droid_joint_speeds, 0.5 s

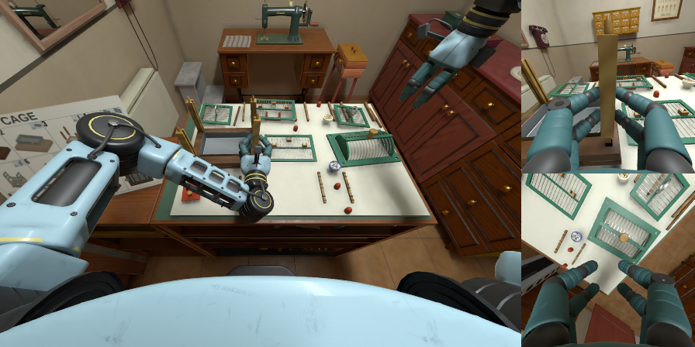R joints 109 55 -90 67 99 -108 67, 527 -395 270, -3 8 -100, 60 -80 -8, 26, tips 19 -21 130, 19 21 131, -19 21 131, -19 -21 131. L joints 83 13 -121 115 -7 -105 -157, 500 16 129, 99 2 -10, 1 -99 -10, 12, tips 19 14 130, 19 -14 131, -19 -14 131, -19 14 130. Torso joints 712. Base. Head 0 57. Camera 124 -2 538, 54 0 -84, 0 -100 0

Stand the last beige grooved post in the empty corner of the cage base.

[-0.01, 0.06, -0.01, 0.01, -0.11, 0.02, 0.21, 0.76, 0.000, 0.000, 0.000, 0.000, 0.000, 0.000, 0.000, 0.000, 0.000, 0.000, 0.000, 0.000, 0.00, 0.00, 0.00, 0.00, 0.00, 0.00, 0.00, 1.00, 0.000, 0.002, 0.002, 0.000, 0.000, 0.000, 0.000, 0.000, 0.000, 0.000, 0.000, 0.000, 0.000, 0.000, 0.000, 0.000, 0.00, 0.00]
